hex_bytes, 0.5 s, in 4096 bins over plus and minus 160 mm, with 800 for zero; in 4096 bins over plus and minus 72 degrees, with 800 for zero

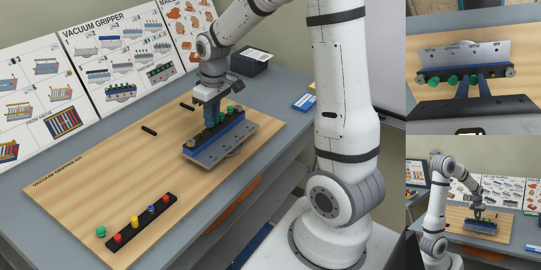R 28 575 833, 0 100 0, -63 0 -77, 20. Base. Camera 680, 0 60 80, 100 -1 0

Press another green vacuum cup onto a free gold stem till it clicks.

801805864800800800FFB800800800
